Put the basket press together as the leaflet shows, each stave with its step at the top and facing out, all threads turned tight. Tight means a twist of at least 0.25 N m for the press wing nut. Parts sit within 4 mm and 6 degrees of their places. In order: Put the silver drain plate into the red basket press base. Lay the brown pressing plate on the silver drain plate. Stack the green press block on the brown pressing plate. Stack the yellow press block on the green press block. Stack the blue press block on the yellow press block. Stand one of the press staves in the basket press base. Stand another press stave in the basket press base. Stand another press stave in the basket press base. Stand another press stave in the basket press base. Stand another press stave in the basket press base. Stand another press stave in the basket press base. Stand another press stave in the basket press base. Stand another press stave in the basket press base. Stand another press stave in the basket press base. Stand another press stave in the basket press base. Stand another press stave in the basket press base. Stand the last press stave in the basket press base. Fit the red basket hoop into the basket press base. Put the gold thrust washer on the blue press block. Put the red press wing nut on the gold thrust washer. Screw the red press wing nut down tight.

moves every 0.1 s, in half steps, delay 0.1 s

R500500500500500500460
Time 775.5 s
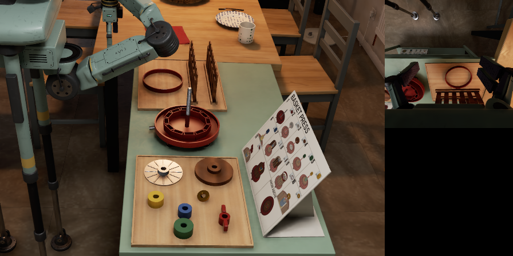C536 R438735712500600500495500600120e491696641

R503500492500502500460
R508500483500506498460
R519500464501514494460
R528500441499520492460
R539500416497528490467
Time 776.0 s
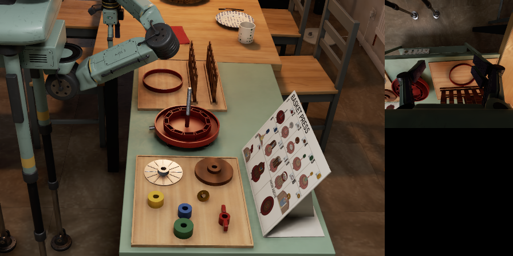C536 R442735704504600500504500600090e491695633

R550500398498536486500
R555500390496540485500
R556502384494542485500
R555510386494540485500
R555518386492540485500e450504374
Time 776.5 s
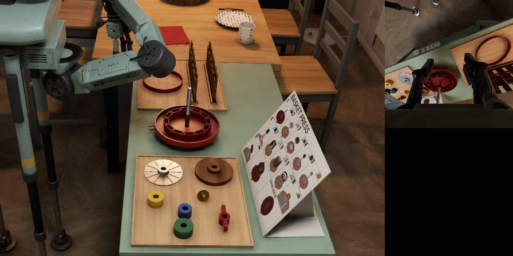C536 R456736674516599494539499592066e487697600

R553526388490540487500e432496374
R553534388490540487500e415494378
R553542392489538489500e412500389
R550548394489538489500e405496407
R550552394487538488500e406496419
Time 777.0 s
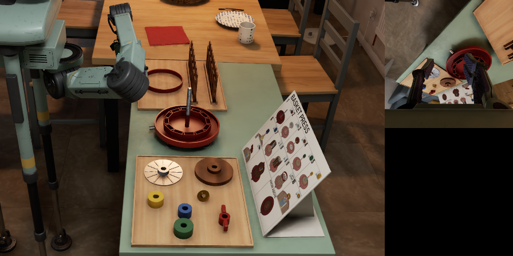C536 R470747645522595479570500572066e464697568

R550550394487538490500e420510435
R550548398487536490500e438524447
R550550396487536490500e439518456
R548552393487536492500e431486471
R548550393485536492500e444480482
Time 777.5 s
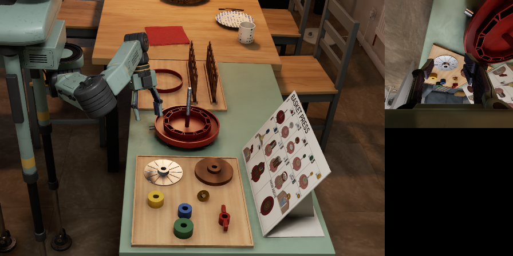C536 R483759619519591462589500546066e448701555

R549550391485536492500
R550552394487536494500
R545546403486534496500
R539538420486528496500
R528530439490520497500
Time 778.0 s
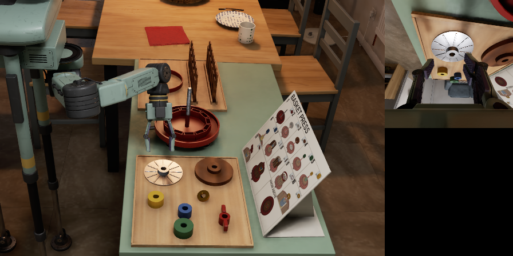C536 R496773589506584445599501512066e440701551

R519518462494512497500
R511508481496506499500
R505504495498502500500
hold
hold
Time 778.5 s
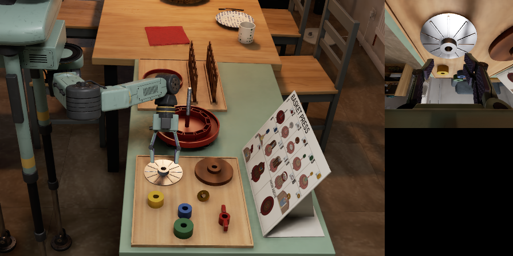C536 R498776584503582443600500505066e441702551

hold
R500508500
R498516502
R498524502
R500526502
R500524502
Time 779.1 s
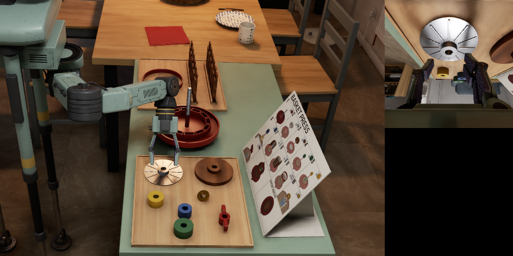C536 R498780584503582443600500506066e442704551

R500520502500500500460
R500512500500500500460
R500506500500500500460
hold
hold
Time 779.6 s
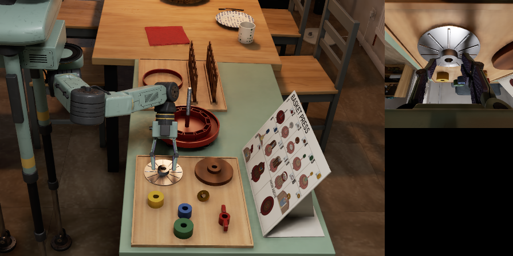C536 R498784584503582443600500505048e443706551

hold
hold
hold
hold
R500486500
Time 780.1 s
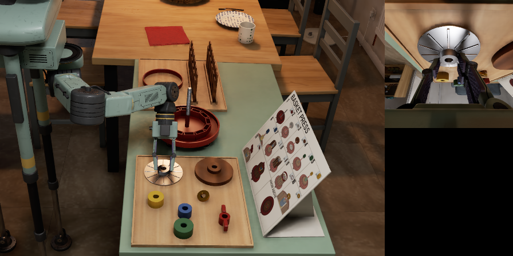C536 R498783584503582443600500505039e443706551

R500470500
R503448508500496500500
R505430521500492500500e493470509
R513414542500484500500e504464517
R518408559500476500500
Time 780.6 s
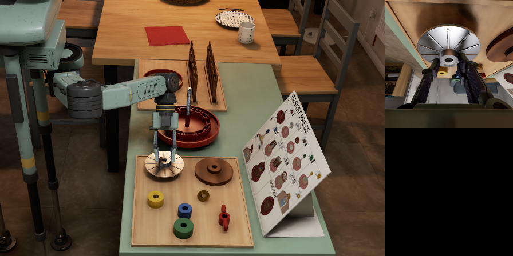C536 R499771587506582443599500510039e442699553

R523404572498470500500
R524402574498468500500
R524398576500468500500
R524400576500468500500
R525410582500466500500
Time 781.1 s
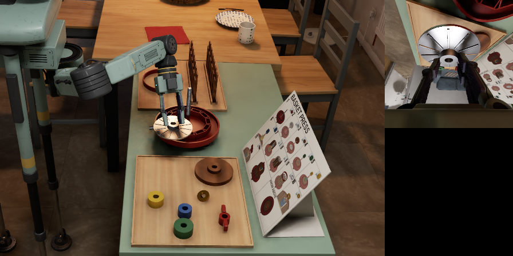C536 R504747605520582447594500535039e446689560

R528418591500462500500
R531440601500458500500
R532466607500456498500
R529492597500460498500e559510540
R524508578500466498500e565538527
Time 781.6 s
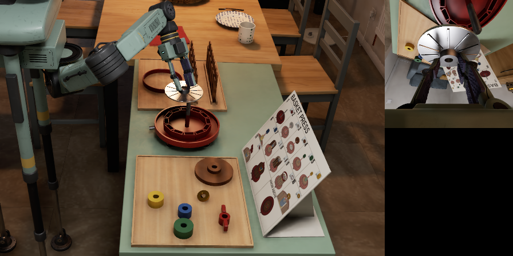C536 R513728633540582459572500569039e460683575

R517514555500476500500e550536519
R510510532500486500500e525518511
R504504515
hold
hold
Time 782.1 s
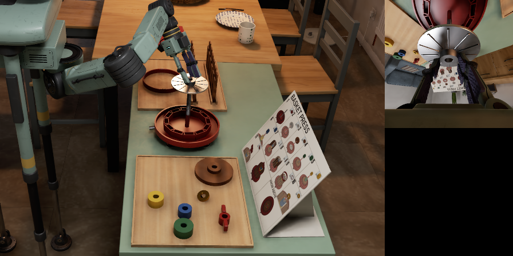C536 R516731644546582465560500580039e467688578

hold
R500510500
R500520500
R500524500
R500524500
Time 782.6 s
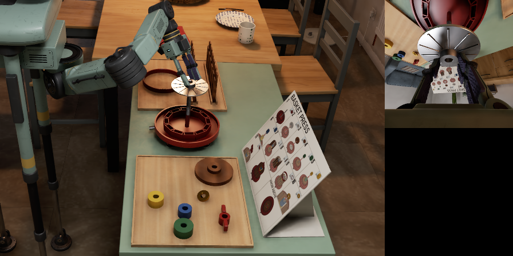C536 R516734644546582465560500580039e468689577

R500528500
R500536502
R498554502
R498570500
R500578500
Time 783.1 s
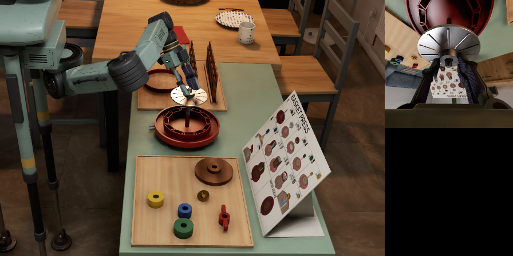C536 R516748644546582465561500580039e470693577

R500578502502498500500
R498580502
R498578500e520536501
R498572500e522538503
R500562500
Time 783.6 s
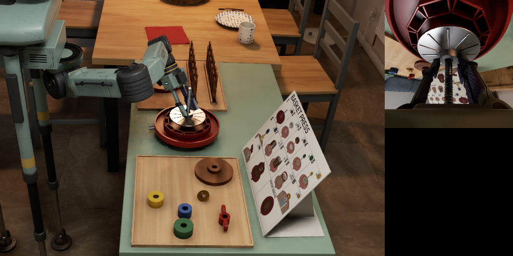C536 R516769644546582466560500580039e476703577

R500544500
R498524502
R498512502
R500506500500500500527
hold
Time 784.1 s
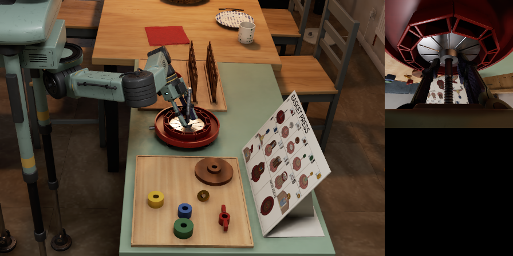C536 R516777644546582466560500580040e478706578

R500498500
hold
hold
hold
hold
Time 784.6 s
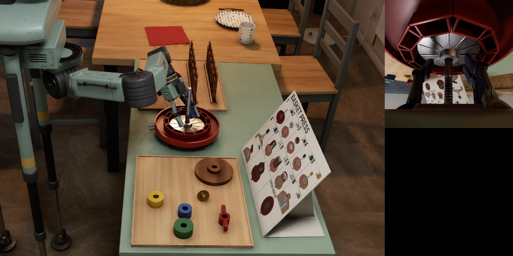C536 R516777644546582466560500580066e478706578

R500488500
R500472500
R500448500
R500424500
R500402500
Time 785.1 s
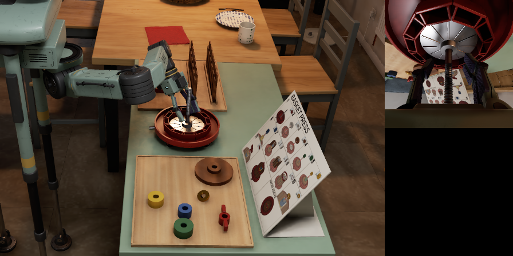C536 R516766644546582466560500580066e475700577

R500388500e474460497
R500390500
R500400498500500500507
R503426492
R508452485498502500500
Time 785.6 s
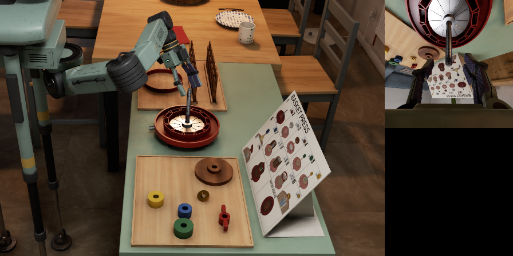C536 R516739644546582467559499580070e468691576

R516488468
R522520453
R529544431
R535556418
R538560412
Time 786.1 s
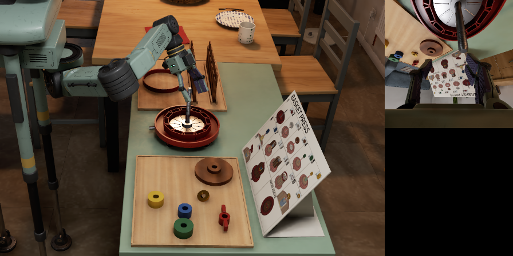C536 R523745629546582465560500580073e461696566

R538564408
R539564406e458554448
R541564407
R541564407
R538562408
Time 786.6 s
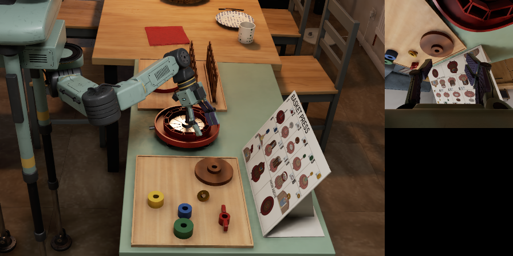C536 R534762603545582465560500580073e450710553

R533552422
R529546433
R520532452
R512520471
R506508487
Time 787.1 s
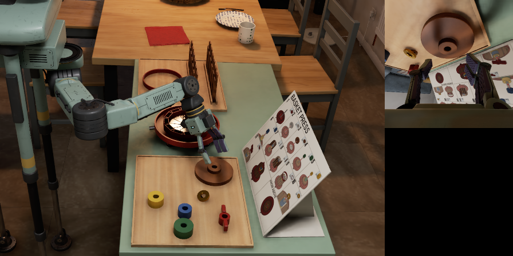C536 R540773587546582465560500580073e445716549

hold
hold
hold
R500508502
R500518502e504518499
R500526502
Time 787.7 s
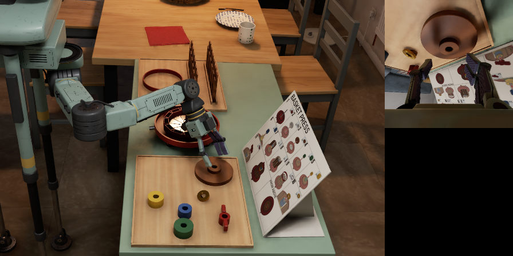C536 R541775587546582465560500580073e445718548

R500528502
R500524500
R500520500500500500460
R500514500500500500460
R500506500500500500460
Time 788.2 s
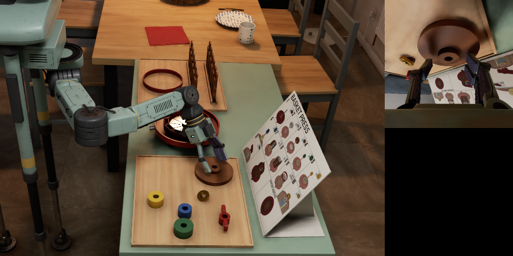C536 R541781587546582465560500580067e446721548

hold
hold
R500500500
hold
hold
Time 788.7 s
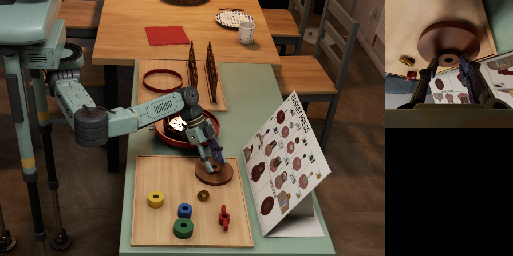C536 R540781587546582465560500580047e446721548

hold
R500488500
R500472502
R497448508500498500500
R492430517
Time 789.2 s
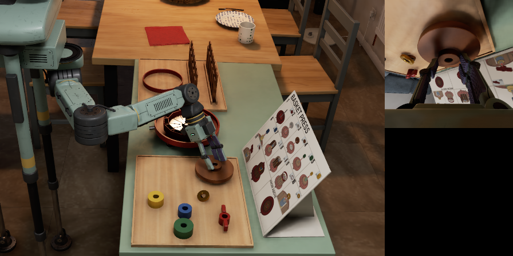C536 R540775588546582466560500580047e445718548

R483416538500496500500
R474410557500496500500
R471406567500494500500e512454520
R470402571500494500500e515454522
R470402571500494500500
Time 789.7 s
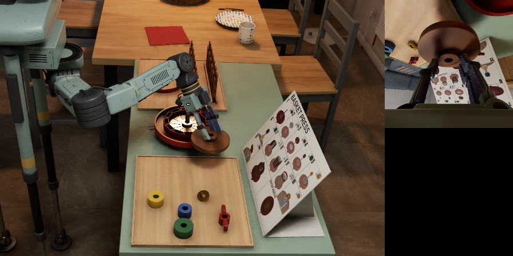C536 R534751603548582468556500583047e447705553

R470404571500494500500
R468408576500494500500
R465418582500494502500
R461438596500492500500
R458460603500490500500
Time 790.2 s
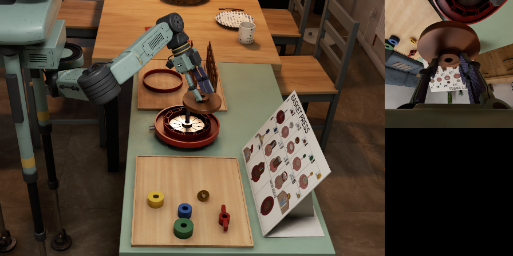C536 R524728625550582471551500586047e452691563

R459486595500492500500e542476548
R465504582500494500500e559510540
R476512557500494500500e551518529
R485510534
R494504515
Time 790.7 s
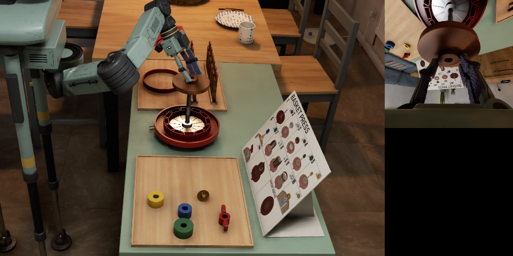C536 R516728643551582474546500589047e464690572

hold
hold
hold
R498510498
R498520498
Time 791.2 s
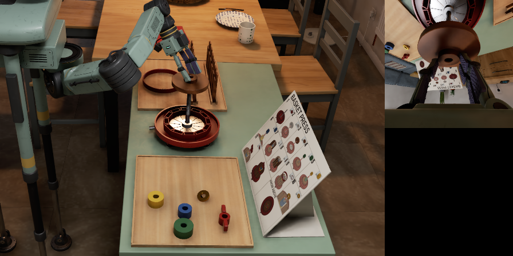C536 R516729644551582474546500589047e464690573

R498522498
R498522500
R500524500
R500530500
R500544500
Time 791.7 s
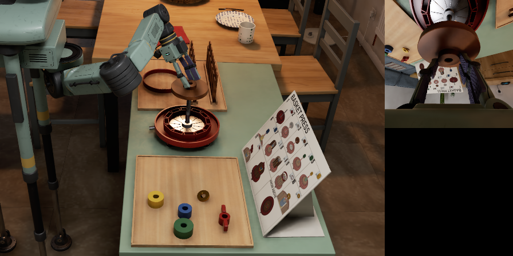C536 R516736644551582474546500589047e465692572

R500560500
R500570500
R498574502
R498576502e517532496
R498572500e517536496
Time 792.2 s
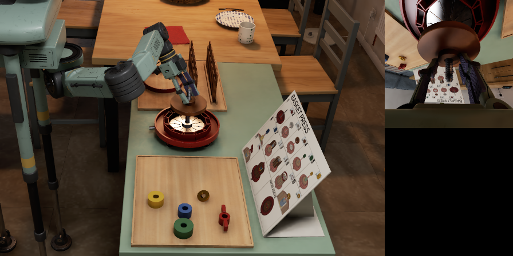C536 R516755644551582474546500589047e469699571

R498566500
R500554500
R500538500
R498524500
R498510500
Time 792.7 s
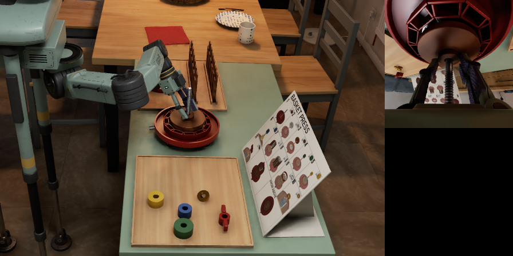C536 R516769644551582474546500589047e472704571

R500504500500500500527
hold
hold
hold
hold
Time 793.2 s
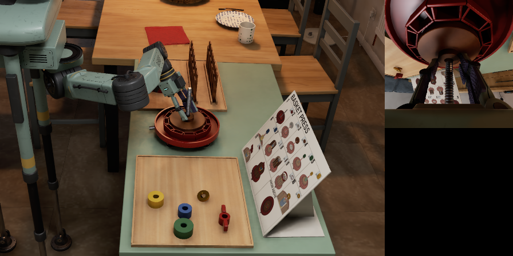C536 R516769644551582474546500589050e472705571

hold
hold
hold
hold
R500486500
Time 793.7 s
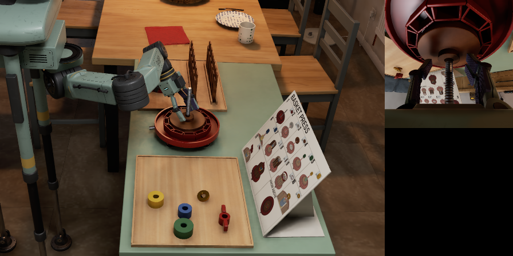C536 R516769644551582474546500589074e472705571

R500468500
R500440500
R500416500
R500396500e478464499
R500386498500500500511e478464501
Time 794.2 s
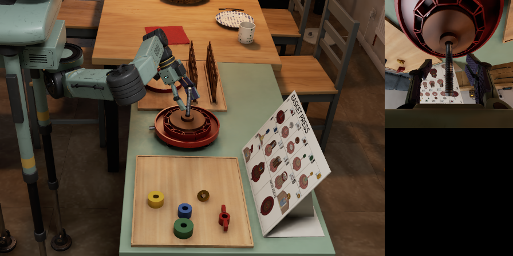C536 R516751644551582474545500589074e467697571

R501402492500502502500
R501428480501504504500
R502460452503510506500
R502486424505516509500
R501498399507520511500
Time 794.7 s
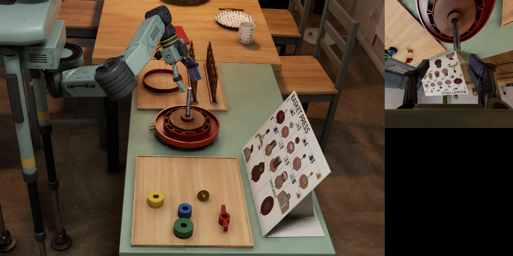C536 R516734634545585473551500586085e459694566

R500502381508524513500
R499508373508524513500
R501512373510526513500e426522452
R500520377510526513500e424506464
R500530377510524513500
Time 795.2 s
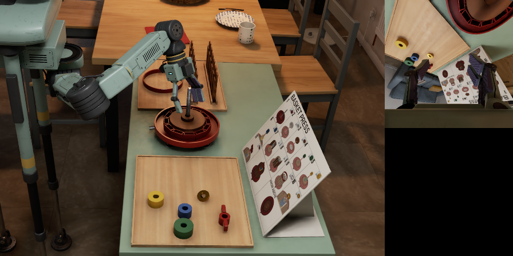C536 R516737600528592474570500572085e440701551

R500538381511524511500
R501548385511524510500
R501554385511524510500e450512483
R501554387511522510500e457506488
R499554387511522508500
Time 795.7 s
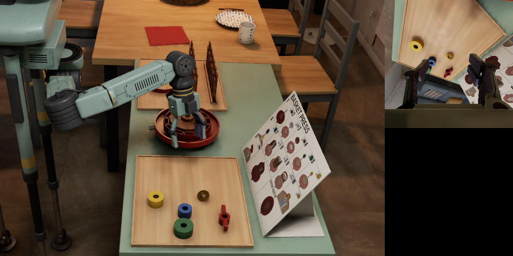C536 R516750568513597480584500555085e427708545

R501556389513522506500
R501558387513524506500
R500554391511522506500
R501556387511522506500
R503556389513522506500
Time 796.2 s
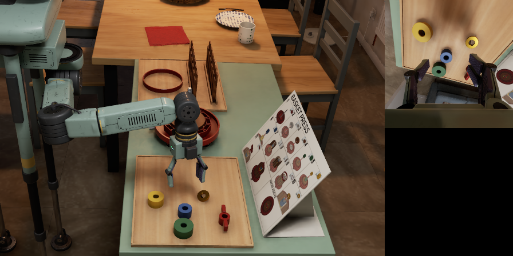C536 R516765538504600492593500536085e424718542

R503550402512520504500
R503540420510516503500
R501528444506512501500
R502516468502506500500
R504506486
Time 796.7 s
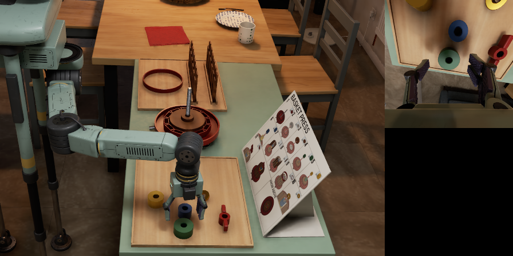C536 R516775518500600501597500523085e429724542

hold
hold
hold
R500508500
R500518500
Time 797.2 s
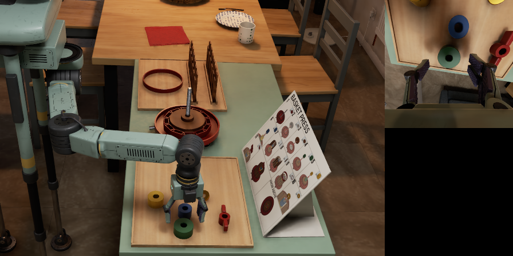C536 R516776518500600500597500523085e430725542

R500526500
R502528500
R500524500
R500518500500500500460
R500512500500502500460
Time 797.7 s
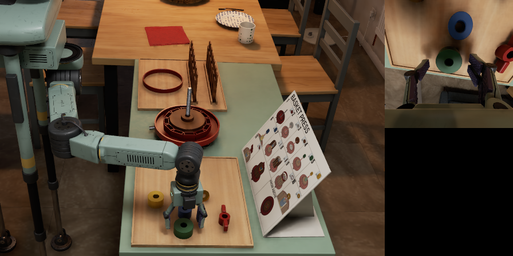C536 R516782518500600500597500523085e429728542

R500508500500500500460
R500502500500500500463
R500500500
hold
hold
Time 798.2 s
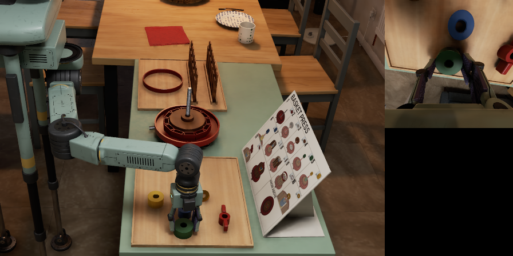C536 R516783518500600500597500522056e429728542

hold
hold
R500488500
R500472502
R501448508
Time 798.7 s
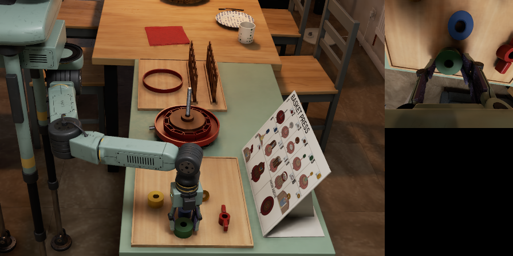C536 R516780518500600500597500522055e429727542

R500432518
R500426546
R498432572
R501438597
R500442607e495458507
